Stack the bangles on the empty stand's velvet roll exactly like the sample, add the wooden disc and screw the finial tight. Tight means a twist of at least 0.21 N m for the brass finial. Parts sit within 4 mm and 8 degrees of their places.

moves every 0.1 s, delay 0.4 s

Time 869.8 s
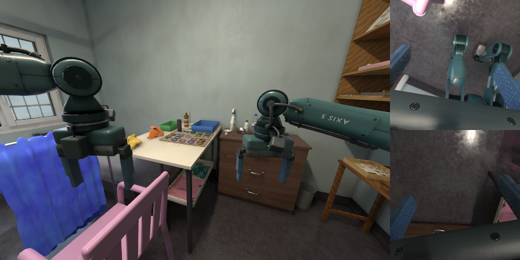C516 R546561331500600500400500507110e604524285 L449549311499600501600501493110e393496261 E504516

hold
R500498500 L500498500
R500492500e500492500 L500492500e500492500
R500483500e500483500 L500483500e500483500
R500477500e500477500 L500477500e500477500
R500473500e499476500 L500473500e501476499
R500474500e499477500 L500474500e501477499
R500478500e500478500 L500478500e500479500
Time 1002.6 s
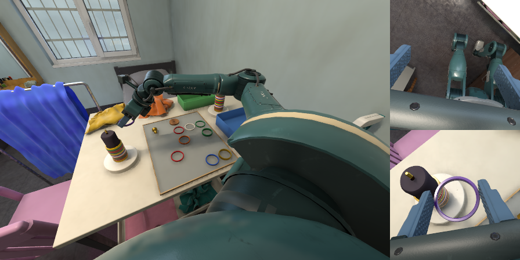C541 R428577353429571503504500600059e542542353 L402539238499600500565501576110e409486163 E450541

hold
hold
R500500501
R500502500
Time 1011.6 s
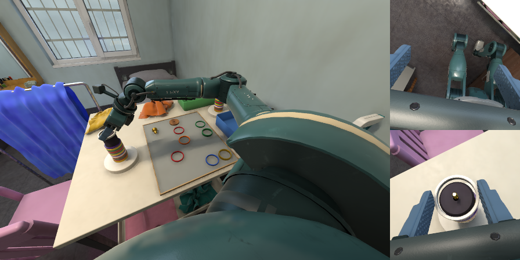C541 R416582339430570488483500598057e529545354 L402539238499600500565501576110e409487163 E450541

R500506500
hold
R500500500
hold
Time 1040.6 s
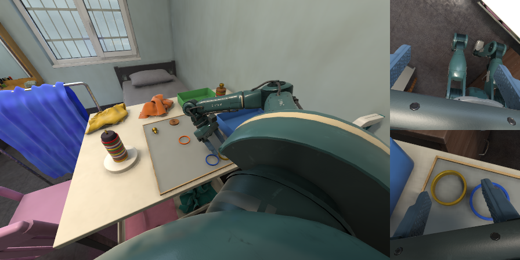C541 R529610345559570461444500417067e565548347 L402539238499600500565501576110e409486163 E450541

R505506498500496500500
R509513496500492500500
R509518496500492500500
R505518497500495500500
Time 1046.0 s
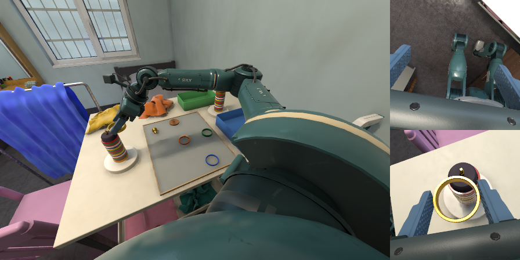C541 R425574339432571480472501596058e537539354 L402539238499600500565501576110e409487163 E450541

hold
hold
hold
R498510499
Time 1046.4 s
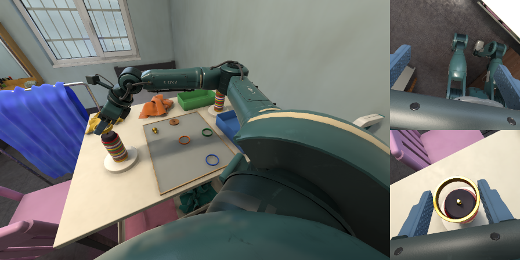C541 R415574339430571489483500599058e529537354 L402539238499600500565501576110e409487163 E450541

R497520499
R498522499
R499518500
R500514500
R500512500
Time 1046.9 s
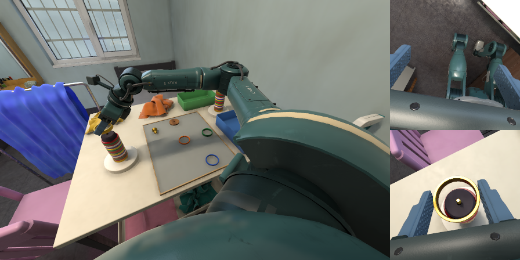C541 R415575339431571489483500599058e528538354 L402539238499600500565501576110e409487163 E450541

R500509499499500500504
R500508499
hold
R499506499
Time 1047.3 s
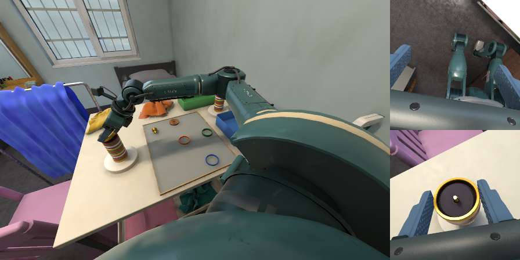C541 R415582339430571489483499599057e528541354 L402539238499600500565501576110e409487163 E450541

hold
hold
R500504499
R500502500
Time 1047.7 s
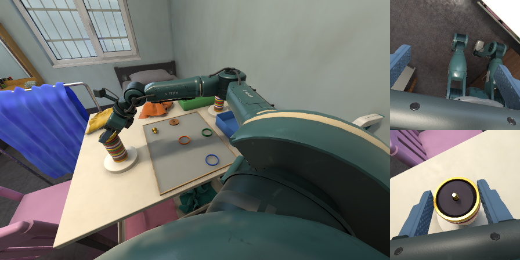C541 R415583339429570488484500599057e528541354 L402539238499600500565501576110e409487163 E450541

R501502500
R501502501
R501503501
R501504500
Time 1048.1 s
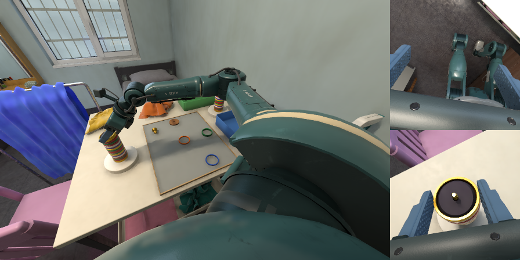C541 R415584339430570488484500599057e528541354 L402539238499600500565501576110e409487163 E450541

R501505500
hold
hold
R501505501500500498514
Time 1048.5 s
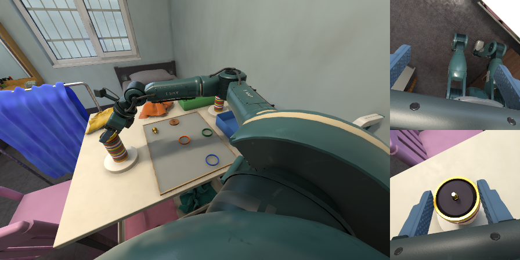C541 R415584339430570488483500599057e529542354 L402539238499600500565501576110e409487163 E450541

R501505501500500498510
R500501500
hold
R502499500
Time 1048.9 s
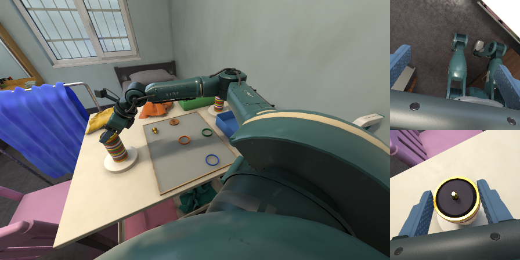C541 R415584339429570488483500599057e529542354 L402539238499600500565501576110e409487163 E450541

R514498502
R529496506
R539499516500503500500
R541504525500506500500
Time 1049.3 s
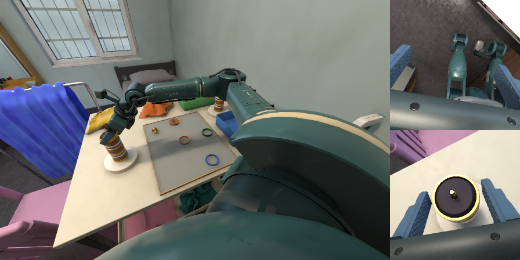C541 R416585339431571488483500599067e529542354 L402539238499600500565501576110e409487163 E450541

R536512534500509500500e537499495
R529516540500511500500
R527519543500512500500
R527520543500513500500
